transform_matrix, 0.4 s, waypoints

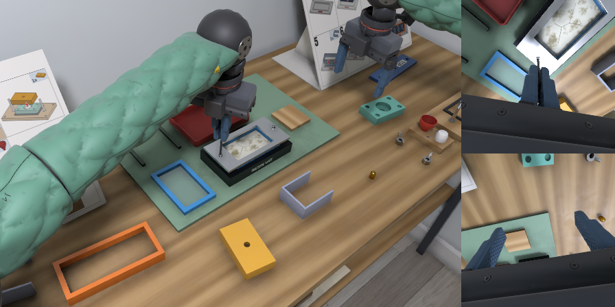R 718 -489 138, 0 0 -100, -100 -1 0, 100. L 771 -149 115, 2 -5 -100, -86 -50 1, 4. Base. Camera 302 246 667, 53 -48 -70, -63 -78 6
right matrix: 0.007 -1.000 0.004 0.718 -1.000 -0.007 0.002 -0.489 -0.002 -0.004 -1.000 0.138; gripper: 0.100
left matrix: 0.504 -0.863 0.019 0.771 -0.862 -0.504 -0.046 -0.149 0.049 0.006 -0.999 0.115; gripper: 0.004
base: 0.000 0.000 0.000

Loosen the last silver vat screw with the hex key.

left matrix: 0.731 -0.681 0.029 0.770 -0.680 -0.732 -0.038 -0.149 0.047 0.008 -0.999 0.113; gripper: 0.000
